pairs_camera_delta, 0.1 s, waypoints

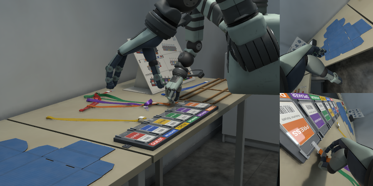R 143 42 1536, -7 95 29, -58 20 -79, 8, tips 14 25 90, 15 52 92, 6 38 53, -9 36 47. L -7 -20 732, 2 97 24, 98 3 -20, 81, tips 13 10 103, 18 -89 104, 3 -90 105, -11 -90 102. Base. Camera 427, -2 -97 -24

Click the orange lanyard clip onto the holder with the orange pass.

R: position x=+0 y=+0 z=+0 rotation rx=-0.2 ry=+0.1 rz=-0.3 grip=-8 thumb thumb_x=+1 thumb_y=+5 thumb_z=-3 index index_x=+1 index_y=-7 index_z=-3 middle middle_x=+0 middle_y=+0 middle_z=+0 ring ring_x=+0 ring_y=+0 ring_z=+0 | L: position x=+0 y=+0 z=+0 | base forward=+0 left=+0 turn_left=+0.0
